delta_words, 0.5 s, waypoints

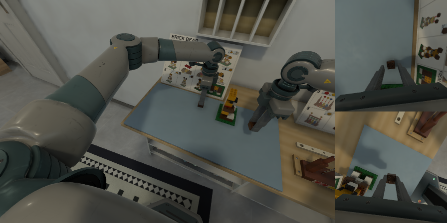R 354 457 327, 0 100 0, -15 0 -99, 30. L 188 519 543, 1 100 -1, 31 0 95, 48. Camera 577, 0 75 66, 100 0 0

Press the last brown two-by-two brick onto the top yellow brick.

R left 60 up 68 away 114 cw 15 close 30 L right 0 tipaway 0 close 1
